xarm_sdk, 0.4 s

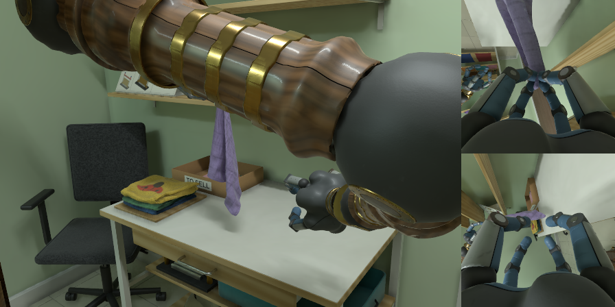R 563 -337 249, 63 70 -34, -69 29 -67, 49, tips 0 -34 179, 35 0 179, 0 34 179, -35 0 179. L 716 60 465, 47 -55 -70, 56 79 -25, 2, tips 0 12 175, 11 1 174, 2 -10 174, -10 1 174. Base. Camera -219 -731 617, 76 59 -28, 61 -79 -4
right.set_servo_cartesian([562.8, -337.3, 248.8, -117.2, 41.4, -60.7])
right.set_gripper_position(214)
right.move_thumb(0.0, -34.5, 178.9)
right.move_index(34.6, 0.1, 179.1)
right.move_middle(0.2, 34.2, 179.3)
right.move_ring(-34.6, -0.2, 178.9)
left.set_servo_cartesian([715.6, 59.5, 464.8, -160.3, 42.4, 158.5])
left.set_gripper_position(7)
left.move_thumb(0.0, 11.5, 174.7)
left.move_index(10.8, 0.8, 174.1)
left.move_middle(1.8, -9.7, 173.9)
left.move_ring(-10.2, 1.4, 173.8)
base.move(0.0, 0.0, 0.0)

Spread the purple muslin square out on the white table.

right.set_servo_cartesian([562.8, -337.2, 248.7, -117.2, 41.4, -60.7])
right.set_gripper_position(212)
right.move_thumb(0.0, -34.6, 178.9)
right.move_index(34.7, 0.1, 179.0)
right.move_middle(0.2, 34.3, 179.3)
right.move_ring(-34.7, -0.2, 178.9)
left.set_servo_cartesian([712.7, 60.1, 465.0, -173.4, 45.5, 137.9])
left.set_gripper_position(0)
left.move_thumb(0.0, -3.2, 164.8)
left.move_index(-13.1, 0.1, 157.0)
left.move_middle(-0.4, 13.2, 156.9)
left.move_ring(12.5, 0.2, 157.7)
base.move(-0.1, -0.1, 0.0)
